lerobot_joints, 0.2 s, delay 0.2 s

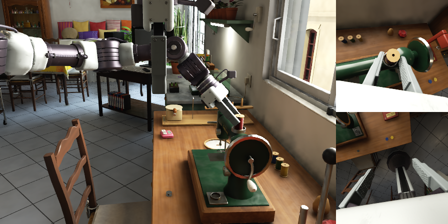R joints 136 -4 -109 77 -81 49 167, 481 38 483, 0 0 -100, 0 -100 0, 104. L joints 76 51 -66 64 -54 0 -109, 733 371 275, 64 -30 -71, -43 -90 0, 39. Torso joints 775. Camera 477 -493 594, 4 95 -31, 100 -4 0
{"right_j1.pos": 136.0, "right_j2.pos": -4.2, "right_j3.pos": -109.1, "right_j4.pos": 76.6, "right_j5.pos": -80.7, "right_j6.pos": 49.4, "right_j7.pos": 166.9, "right_grip.pos": 100, "left_j1.pos": 76.2, "left_j2.pos": 51.2, "left_j3.pos": -65.9, "left_j4.pos": 63.8, "left_j5.pos": -54.5, "left_j6.pos": -0.5, "left_j7.pos": -109.3, "left_grip.pos": 37, "t1.pos": 774.9}

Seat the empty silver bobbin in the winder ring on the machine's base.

{"right_j1.pos": 135.9, "right_j2.pos": -4.2, "right_j3.pos": -109.2, "right_j4.pos": 76.5, "right_j5.pos": -80.7, "right_j6.pos": 49.4, "right_j7.pos": 166.8, "right_grip.pos": 100, "left_j1.pos": 68.0, "left_j2.pos": 65.6, "left_j3.pos": -61.8, "left_j4.pos": 85.8, "left_j5.pos": -52.2, "left_j6.pos": -4.0, "left_j7.pos": -100.0, "left_grip.pos": 42, "t1.pos": 774.9}
